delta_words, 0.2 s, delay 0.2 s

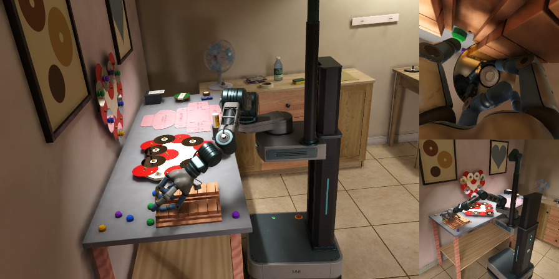R -256 732 1096, -79 56 -24, 4 -35 -94, 130, tips 0 -74 158, 28 0 158, 0 75 158, 23 0 99. Base. Camera 793, -4 41 91, 100 9 0

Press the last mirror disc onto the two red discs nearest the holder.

R right 0 close 16t500509500i500500500m500493501r500500500 B500500500
